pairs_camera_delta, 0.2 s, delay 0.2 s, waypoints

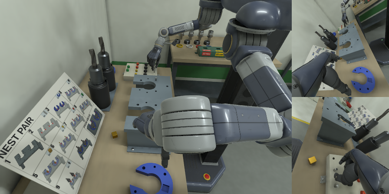R 63 -209 1156, -3 77 64, -54 52 -66, 20, tips 15 22 124, 15 71 125, 7 44 74, -10 40 66, -21 38 59. L 28 122 434, -3 77 64, 30 62 -73, 96, tips 15 12 123, 21 -106 124, 4 -106 125, -13 -107 122, -28 -104 102. Base. Camera 656, 3 -77 -64

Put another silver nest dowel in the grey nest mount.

R: position x=-1 y=+6 z=+5 grip=-6 thumb thumb_x=+0 thumb_y=+4 thumb_z=+0 index index_x=+0 index_y=-5 index_z=+0 middle middle_x=+0 middle_y=+0 middle_z=+0 ring ring_x=+0 ring_y=+1 ring_z=-1 little little_x=+0 little_y=+0 little_z=+0 | L: position x=+0 y=+0 z=+0 rotation rx=-0.3 ry=+0.1 rz=+0.1 | base forward=+0 left=+0 turn_left=+0.0
